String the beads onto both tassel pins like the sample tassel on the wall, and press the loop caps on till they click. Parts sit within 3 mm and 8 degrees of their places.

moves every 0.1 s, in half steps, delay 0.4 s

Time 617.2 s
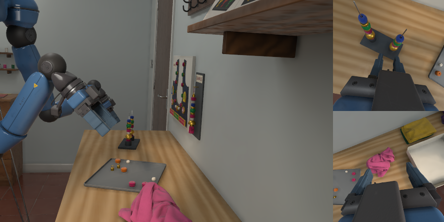C509 R460554473570571497496500400094e369575479 L436595685555582515525501403030e364573615

L545518403497508500500
L549518404498510499500
L551518405500510500500
L551518405500510500500
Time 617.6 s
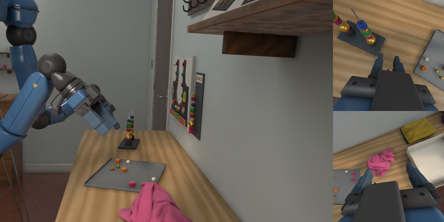C509 R460554473570571497496500400094e369575479 L441599665556582513521501402030e359577601

L551516405498510499500
L548518405498510499500
L548518405500510500500
L549518404500510500500
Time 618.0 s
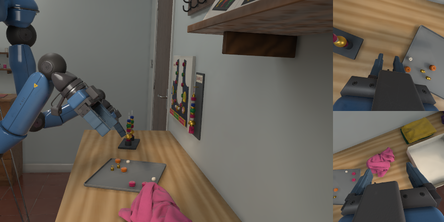C509 R460554473570571497496500400094e369575479 L454603641556582508513501401030e357577595

L549516404498510499500
L549516404498510499500
L550516406500510500500
L550516406500510500500
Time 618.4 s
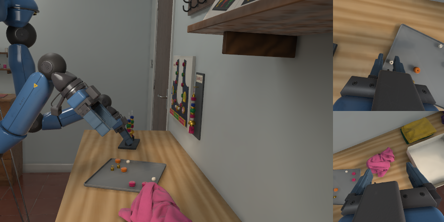C509 R460554473570571497496500400094e369575479 L463607623557582505507501400030e357577592

L549518404498510499500
L549518404498510499500
L550516406500510500500
L547514410500510500500
